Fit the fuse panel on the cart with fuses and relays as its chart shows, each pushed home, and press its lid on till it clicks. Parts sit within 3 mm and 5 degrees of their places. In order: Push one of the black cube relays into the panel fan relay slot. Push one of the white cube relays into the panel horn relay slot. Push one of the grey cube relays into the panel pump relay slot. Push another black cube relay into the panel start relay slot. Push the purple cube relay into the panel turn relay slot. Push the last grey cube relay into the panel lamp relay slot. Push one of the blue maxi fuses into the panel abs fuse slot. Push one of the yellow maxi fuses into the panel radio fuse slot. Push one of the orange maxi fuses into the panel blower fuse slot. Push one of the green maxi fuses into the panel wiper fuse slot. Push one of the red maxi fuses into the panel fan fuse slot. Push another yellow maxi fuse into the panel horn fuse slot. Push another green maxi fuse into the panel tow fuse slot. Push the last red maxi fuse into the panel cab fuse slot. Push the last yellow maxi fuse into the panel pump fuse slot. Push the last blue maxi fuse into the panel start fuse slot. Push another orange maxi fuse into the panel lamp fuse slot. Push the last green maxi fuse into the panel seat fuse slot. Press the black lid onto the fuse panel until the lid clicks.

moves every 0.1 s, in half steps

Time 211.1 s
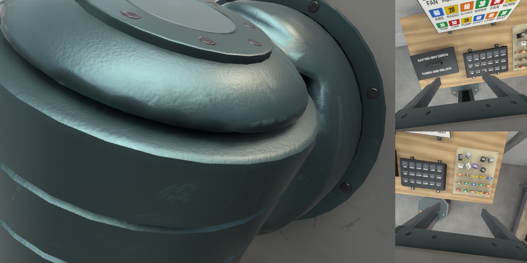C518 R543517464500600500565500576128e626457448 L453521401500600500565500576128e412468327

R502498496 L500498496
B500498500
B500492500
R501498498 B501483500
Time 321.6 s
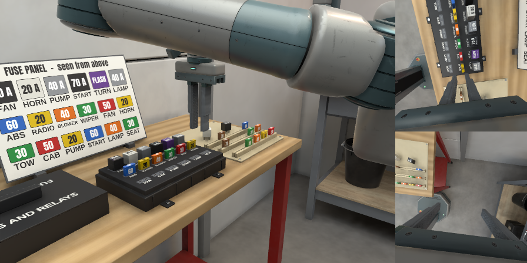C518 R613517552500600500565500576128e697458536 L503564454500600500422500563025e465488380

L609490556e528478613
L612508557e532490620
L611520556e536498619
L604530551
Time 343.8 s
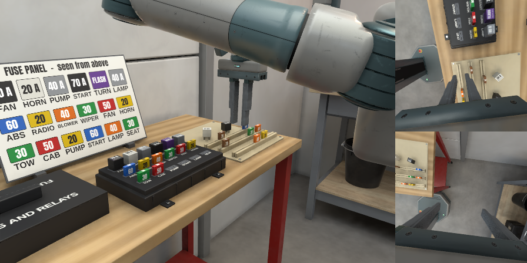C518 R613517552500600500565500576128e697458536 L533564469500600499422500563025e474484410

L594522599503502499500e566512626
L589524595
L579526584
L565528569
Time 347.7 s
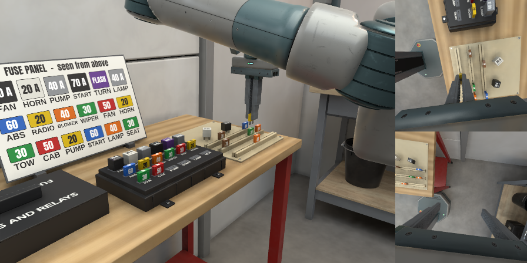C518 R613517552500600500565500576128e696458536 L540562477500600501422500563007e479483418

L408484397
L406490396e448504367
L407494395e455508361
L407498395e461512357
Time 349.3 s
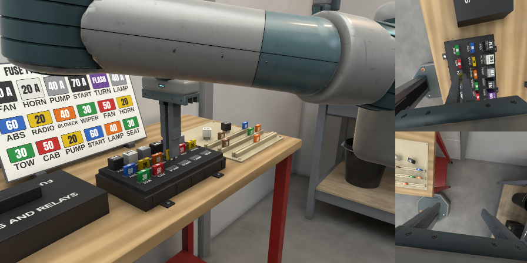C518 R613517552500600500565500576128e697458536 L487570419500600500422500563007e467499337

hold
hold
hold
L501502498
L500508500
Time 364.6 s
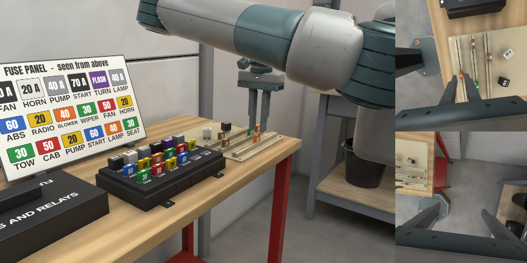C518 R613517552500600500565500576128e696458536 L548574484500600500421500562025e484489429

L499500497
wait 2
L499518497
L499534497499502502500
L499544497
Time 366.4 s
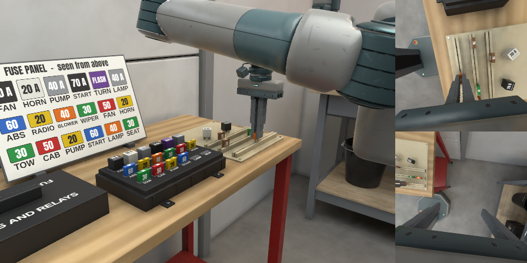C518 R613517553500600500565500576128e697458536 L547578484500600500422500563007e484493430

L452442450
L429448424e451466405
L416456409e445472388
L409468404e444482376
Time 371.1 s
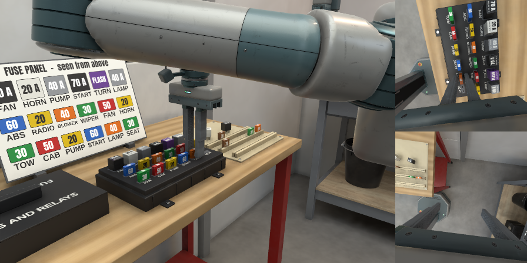C518 R613517552500600500565500576128e697458536 L500575436500600500422500563022e463496361

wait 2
L501496498
L501478498
L505456504
L519434526
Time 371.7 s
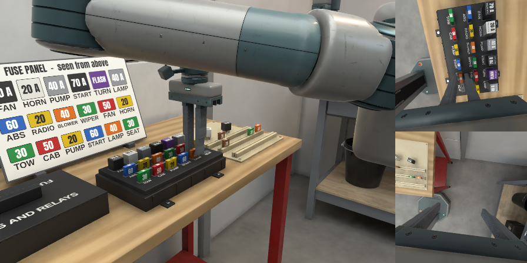C518 R613517552500600500565500576128e697458536 L500573436500600500422500563022e463495361

L538428552500500500503
L559438579e511450606
L570458597e515458627
L575478606e522468641
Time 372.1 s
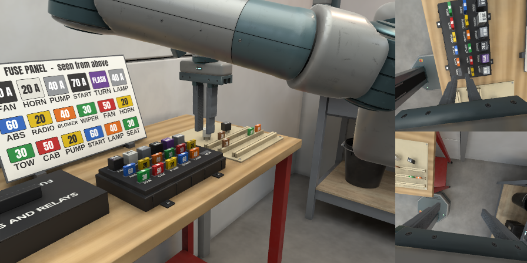C518 R613517552500600500565500576128e696458536 L508562447500600500422500563025e465487375

L578490610e527482644
L579500608e535486641
L581506609
L579510608
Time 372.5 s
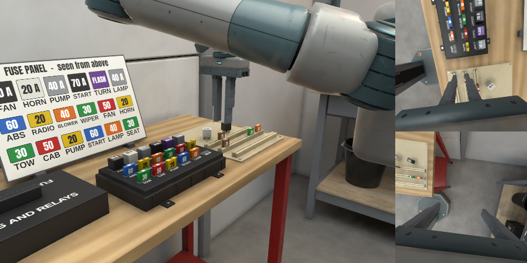C518 R613517552500600500565500576128e697458536 L521562466500600499422500562025e470484399

L579514608
L577520607
L575526606
L571528600
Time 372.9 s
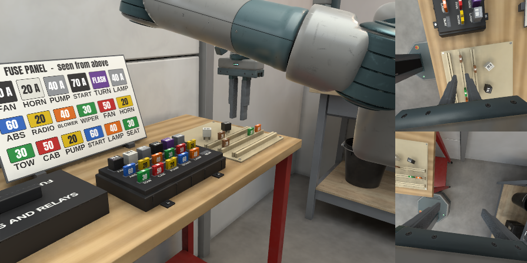C518 R613517552500600500565500576128e696458536 L534565485500600499422500562025e479486421

L565530589e560518595
L553532572e551520576
L541532556
L525528533
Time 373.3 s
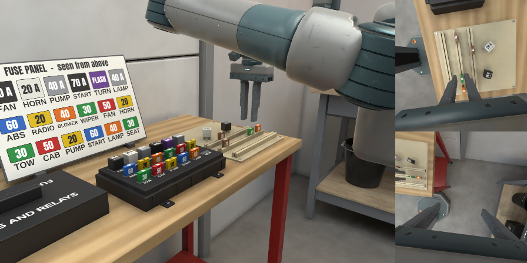C518 R613517552500600500565500576128e696458536 L543570498500600499422500563025e489489435

L512524517
L505516504
hold
L501500498502498501500
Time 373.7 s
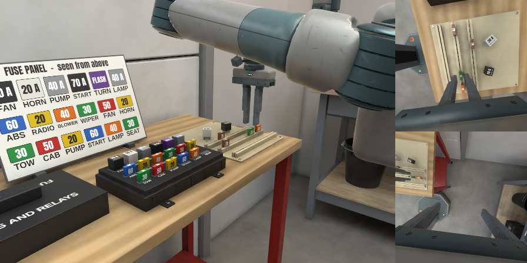C518 R613517552500600500565500576128e696458536 L545574501500600500422500563025e490491438

hold
hold
L499500497
L500516496
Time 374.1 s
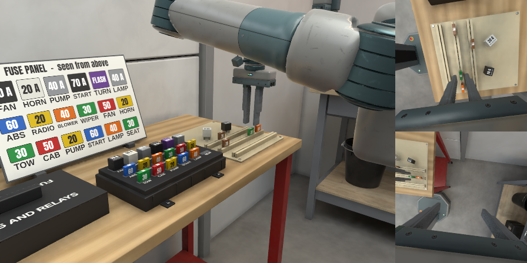C518 R613517552500600500565500576128e696458536 L545574501500600500421500562025e490491438

L500534496
L502542496
L502538496
L502524496
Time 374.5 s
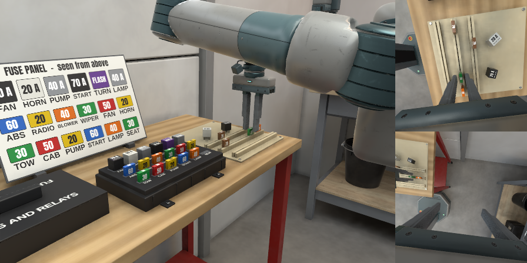C518 R613517552500600500565500576128e696458536 L545580501500600500421500562025e490495438

hold
L501502498
L501500498500500500475
hold
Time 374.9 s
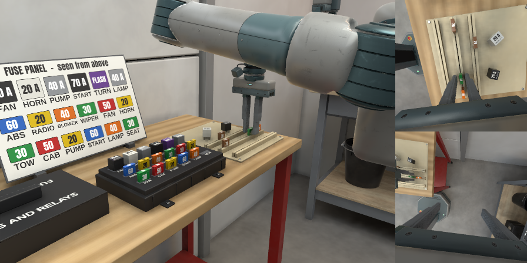C518 R613517552500600500565500576128e696458536 L545581501500600500421500562025e490496439

hold
hold
L500496496
L499480497
L497462492
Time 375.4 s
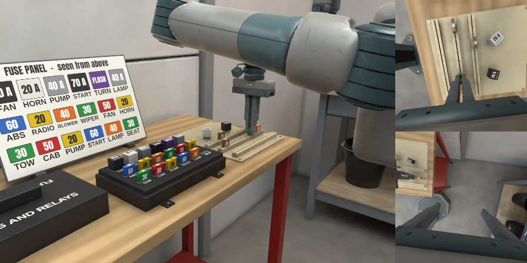C518 R613517552500600500565500576128e696458536 L545581501500600500421500562007e490496439

L481444469
L462440439
L441446412
L431456394
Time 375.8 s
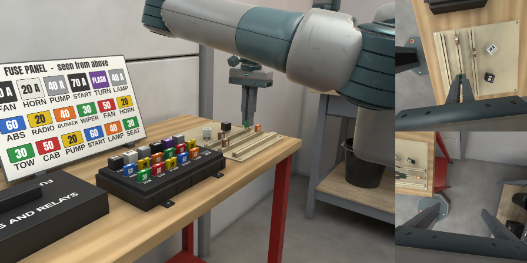C518 R613517553500600500565500576128e696458536 L541573495499600501421499562007e484490430

L426468388498502499500e435478387
L426476386e439482383
L426480386e443488378
L425484385e447496373
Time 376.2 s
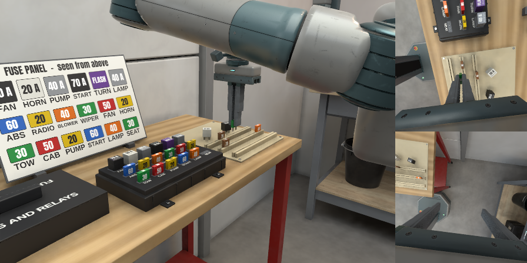C518 R613517552500600500565500576128e697458536 L528567475500600501422499563007e474486410

L425486385e453500367
L425490385e459504363
L428496391e467510369
L435502401e475512379
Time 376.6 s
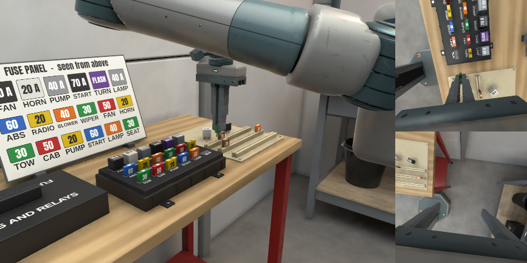C518 R613517552500600500565500576128e697458536 L515566456500600501422500563007e466487387

L447512417
L459518435
L474524460
L488524479
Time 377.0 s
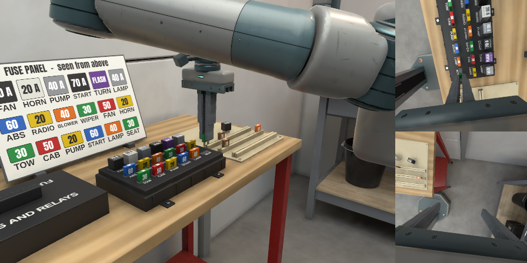C518 R613517552500600500565500576128e697458536 L507568445500600500422500563007e464490373

L497518492
hold
hold
hold
L501502498
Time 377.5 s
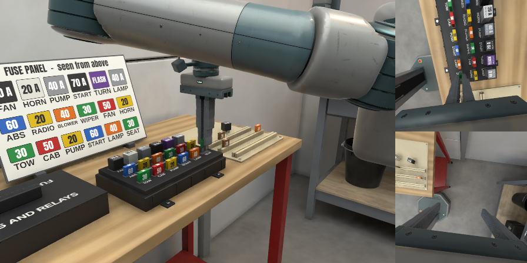C518 R613517552500600500565500576128e697458536 L507571444500600500422500563007e463491372

L501508498
L501516498
L501524498
L501528498
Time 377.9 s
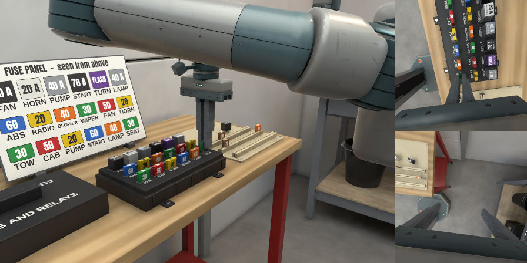C518 R613517552500600500565500576128e697458536 L507573444500600500422500563007e463493372

L501530498
L501530498
L501532498
L501530498
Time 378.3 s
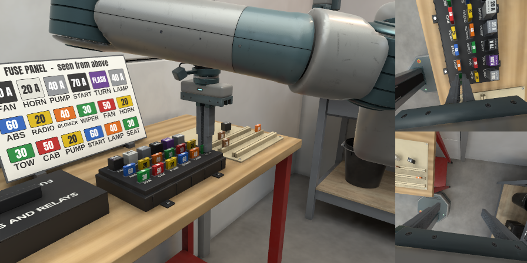C518 R613517552500600500565500576128e696458536 L507575444499600500422500563007e463495373

L501526498
L501512498
L502498496
L502496496e501492498
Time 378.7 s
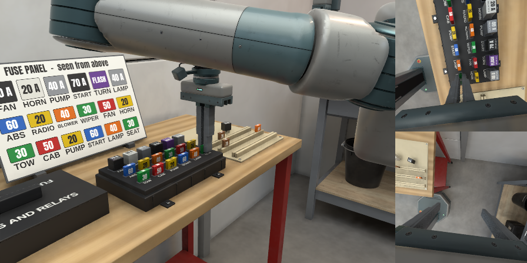C518 R613517552500600500565500576128e696458536 L507575444500600500422500563007e463495373

L502494496
hold
hold
hold
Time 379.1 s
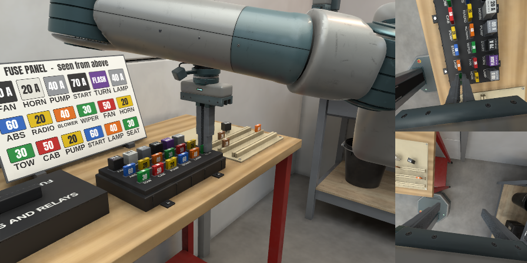C518 R613517552500600500565500576128e697458536 L507575444500600500422500563007e463494373

hold
L501498498
hold
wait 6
L501498498500500500515
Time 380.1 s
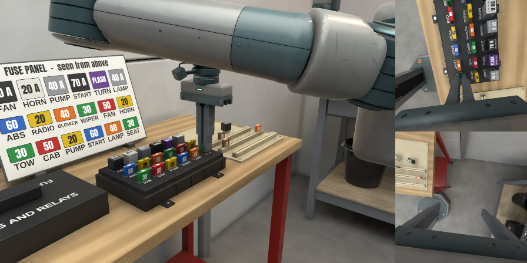C518 R613517552500600500565500576128e697458536 L507575444500600500422500563007e463494373

hold
hold
hold
L500494496
L500476496
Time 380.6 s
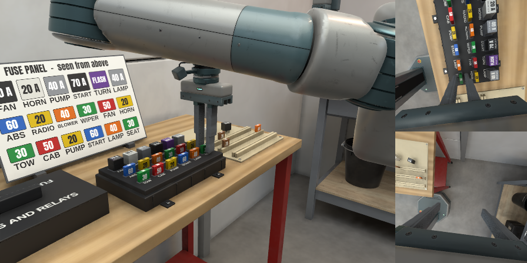C518 R613517552500600500565500576128e697458536 L507575444500600500422500563022e463494373

L493452490
L469432471
L440428449501500498518
L415436426e509488379
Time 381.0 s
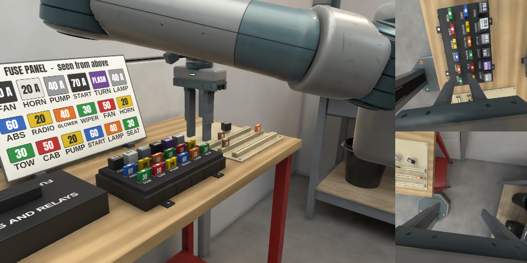C518 R613517553500600500565500576128e697458536 L501565440500600500422500563040e464490366

L401452414e513500370
L394466409e517510374
L392478408499498502500e520520377
L391484407e523528385
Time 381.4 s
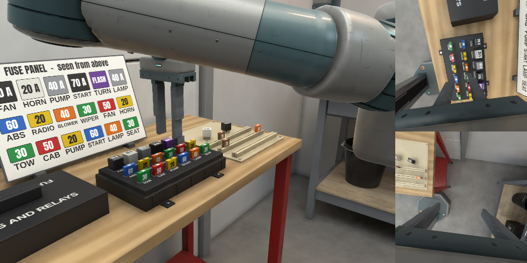C518 R613517552500600500565500576128e697458536 L483559425501600501422500562040e466491343

L390488404e527524396
L390492404
L390496404
L391498407499498502500
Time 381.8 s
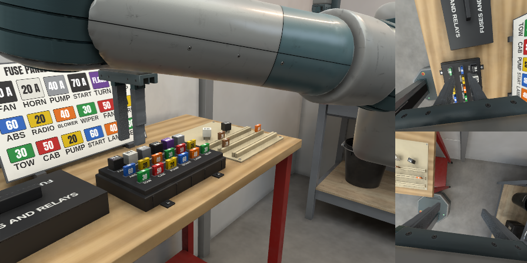C518 R613517552500600500565500576128e697458536 L467558411501600500422500562040e471496326

L391500407
L391502407
L391506407
L391510407499498502500e519516463
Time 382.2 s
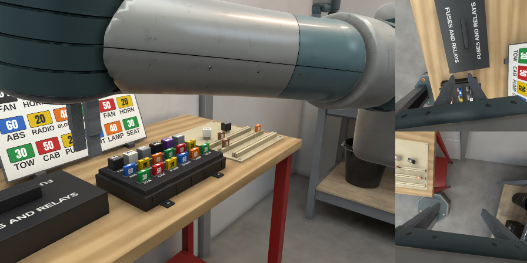C518 R613517552500600500565500576128e696458536 L446558394501600500421500561040e475501315

L392512410e514510473
L394514413e511506481
L403516419
L417520430499498502500
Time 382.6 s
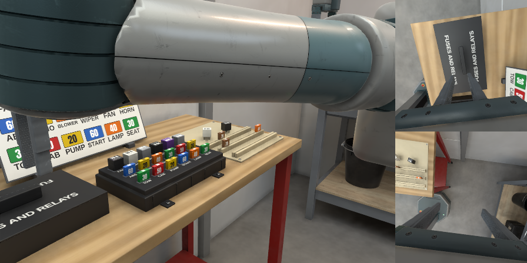C518 R613517552500600500565500576128e696458536 L429561379501600501421500561040e478502311

L434522446
L458522466
L478520481
L491514491
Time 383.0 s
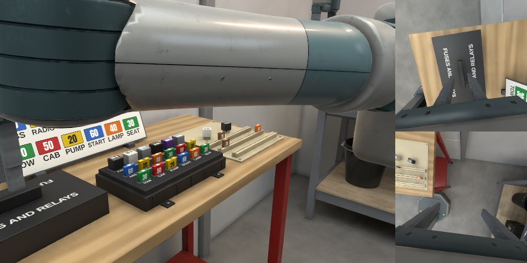C518 R613517552500600500565500576128e696458536 L421565373501600500420500560040e478504310

hold
hold
L502498501
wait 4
L504496502
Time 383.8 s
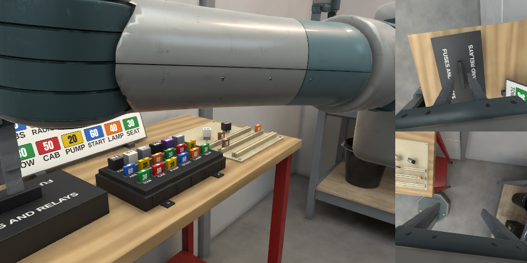C518 R613517552500600500565500576128e696458536 L421566373500600500420500560040e478504310

hold
hold
hold
L503500499
L502512501
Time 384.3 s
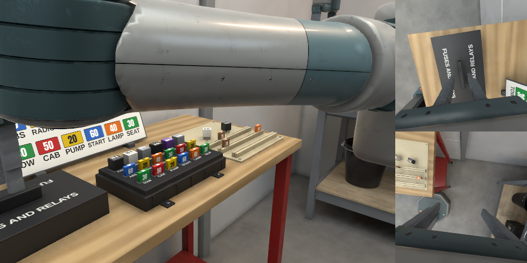C518 R613517552500600500565500576128e696458536 L421566374500600500420500560040e478504310

L502526501
L502536501
L502540501
L503536499
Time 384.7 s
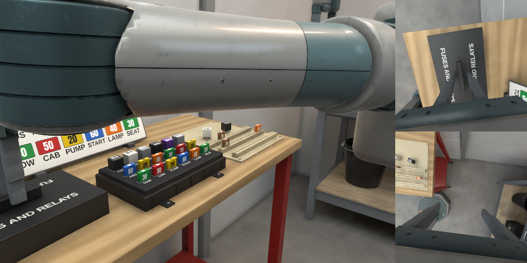C518 R613517552500600500565500576128e696458536 L421572374500600500420500560040e478505311

L503526499
L503514499
hold
hold
